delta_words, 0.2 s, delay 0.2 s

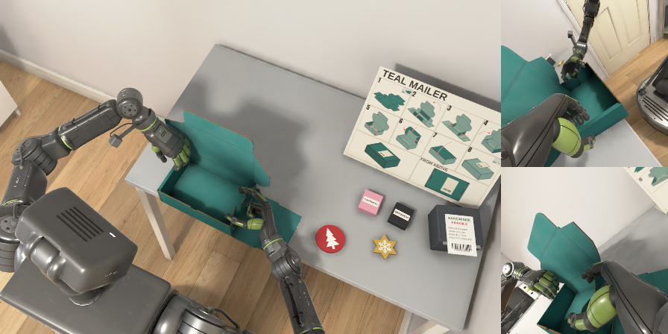R -20 1257 568, -90 5 43, 42 -10 90, 68, tips 18 6 124, 23 89 126, 7 89 125, -9 40 65, -21 39 58. L -211 1243 691, 0 100 -1, -88 0 47, 27, tips 15 -25 124, 21 -68 125, 4 -68 125, -13 -69 122, -27 -71 109. Base. Camera 2136, 1 88 48, 100 -1 0

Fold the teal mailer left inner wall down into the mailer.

R down 2 tipaway 0 open 2t497499500i500500500m499500500r500500499l500500500 L right 23 up 39 near 29 ccw 9 open 1t500499500i499500500m500499500r500500500l500500500 B500500500
